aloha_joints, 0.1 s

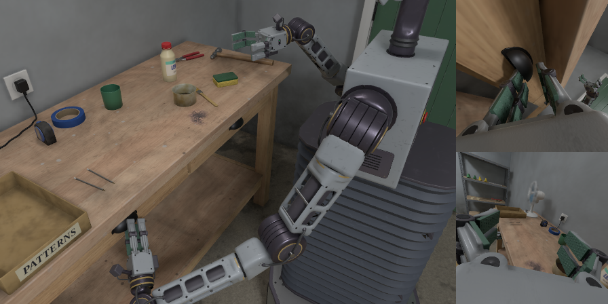R joints 33 36 -25 138 -120 48 9, 487 8 423, 50 86 -7, 86 -51 -4, 112. L joints 14 15 50 55 -72 99 -31, 540 524 37, 69 -63 36, -46 -1 89, 27. Torso joints 250. Camera -75 995 845, 43 -68 -59, -85 -53 0
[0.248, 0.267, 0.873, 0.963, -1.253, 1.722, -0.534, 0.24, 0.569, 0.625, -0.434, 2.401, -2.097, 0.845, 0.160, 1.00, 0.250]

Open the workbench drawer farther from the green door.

[0.246, 0.266, 0.875, 0.968, -1.250, 1.726, -0.532, 0.11, 0.568, 0.626, -0.432, 2.403, -2.097, 0.845, 0.161, 1.00, 0.250]
